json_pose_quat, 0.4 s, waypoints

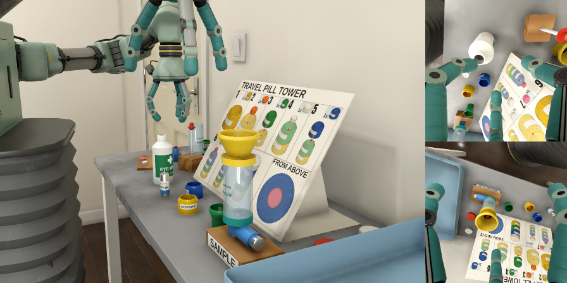R 402 -201 324, 0 0 -100, 0 100 0, 142, tips 0 -82 147, 71 41 147, -71 41 147. L 442 233 179, 0 0 -100, 48 88 0, 65, tips 0 47 147, 32 -19 147, -32 -18 147. Base. Camera 312 -784 340, 22 95 -22, 97 -23 0
{"right": {"position": [0.402, -0.201, 0.324], "rotation": [0.001, 0.000, -1.000, 0.000], "gripper": 0.142, "thumb": [0.000, -0.082, 0.147], "index": [0.071, 0.041, 0.147], "middle": [-0.071, 0.041, 0.147]}, "left": {"position": [0.442, 0.233, 0.179], "rotation": [0.000, 0.249, 0.969, -0.002], "gripper": 0.065, "thumb": [0.000, 0.047, 0.147], "index": [0.032, -0.019, 0.147], "middle": [-0.032, -0.018, 0.147]}, "base": [0.000, 0.000, 0.000]}

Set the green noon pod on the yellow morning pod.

{"right": {"position": [0.402, -0.200, 0.324], "rotation": [0.000, 0.000, -1.000, 0.000]}, "left": {"position": [0.440, 0.376, 0.176], "rotation": [0.001, 0.080, 0.997, 0.000], "gripper": 0.051, "thumb": [0.000, 0.036, 0.147], "index": [0.030, -0.017, 0.147], "middle": [-0.030, -0.018, 0.147]}}
